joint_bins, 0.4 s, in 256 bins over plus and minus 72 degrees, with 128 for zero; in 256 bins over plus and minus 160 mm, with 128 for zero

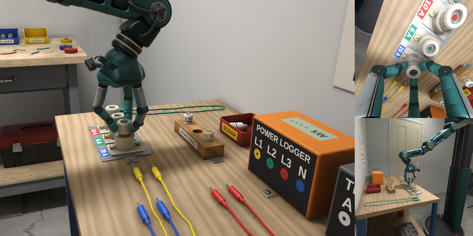R joints -15 46 29 -1 -113 -1, 517 115 65, 3 0 -100, 96 27 3, 28, tips 0 -23 152, 19 11 152, -18 11 152. Torso joints 825. Base. Camera 502 -589 347, 17 92 -36, 98 -17 3

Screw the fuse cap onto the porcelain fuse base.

138 113 157 175 134 207 23 128 128 128 129 127 127 128 128 128 128 128 128 128
